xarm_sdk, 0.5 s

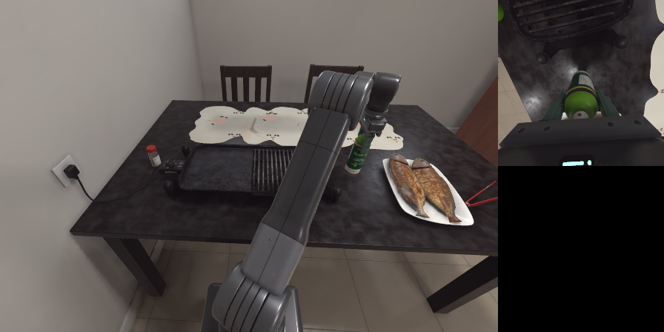R 606 -407 202, -1 0 -100, 99 -12 0, 58. Base. Head 2 40. Camera -82 0 671, 76 3 -65, 3 -100 0
arm.set_servo_cartesian([606.0, -406.8, 202.0, -179.7, 0.0, 83.3])
arm.set_gripper_position(446)
base.move(0.0, 0.0, 0.0)
head.move(1.8, 40.2)

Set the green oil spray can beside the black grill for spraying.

arm.set_servo_cartesian([607.1, -407.4, 138.0, -180.1, 0.1, 82.9])
arm.set_gripper_position(369)
base.move(0.1, 0.0, 0.0)
head.move(1.7, 40.2)
